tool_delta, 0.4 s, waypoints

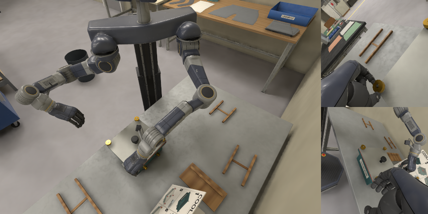R -468 675 498, -1 100 0, 100 1 -5, 40, tips 15 19 124, 21 74 126, 4 74 125, -13 75 122, -28 76 109. L -163 793 291, 1 100 -2, 87 0 50, 5, tips 12 -36 122, 14 -67 126, 6 -45 63, -10 -43 56, -22 -42 51. Base. Camera 916, -4 76 65, 100 5 0

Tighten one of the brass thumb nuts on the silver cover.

R502498500500500499501t500500500i500499500m500500500r500500500l500500500 L523497499500502509495t507466481i510545475m500500500r500500500l501501501 B500500500
